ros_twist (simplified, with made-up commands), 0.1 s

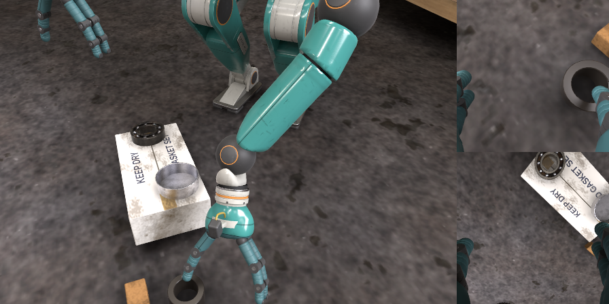R 523 -232 385, 0 0 -100, 0 100 0, 126, tips 0 -75 146, 12 74 147, -12 74 147. L 704 192 78, 59 18 -79, 8 -98 -16, 126, tips 0 75 146, 12 -73 146, -12 -73 146. Camera 1011 353 687, -68 -33 -65, -44 90 0

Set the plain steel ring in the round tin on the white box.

right_twist: {linear: {x: 0.000, y: 0.000, z: 0.000}, angular: {x: 0.00, y: 0.00, z: 0.00}}
right_gripper: {position: 0.126}
right_thumb: {thumb_x: 0.000, thumb_y: 0.000, thumb_z: 0.000}
right_index: {index_x: 0.000, index_y: 0.000, index_z: 0.000}
right_middle: {middle_x: 0.000, middle_y: 0.000, middle_z: 0.000}
left_twist: {linear: {x: 0.019, y: 0.013, z: -0.050}, angular: {x: 0.00, y: 0.00, z: 0.00}}
left_gripper: {position: 0.126}
left_thumb: {thumb_x: 0.000, thumb_y: 0.000, thumb_z: 0.000}
left_index: {index_x: 0.000, index_y: 0.000, index_z: 0.000}
left_middle: {middle_x: 0.000, middle_y: 0.000, middle_z: 0.000}
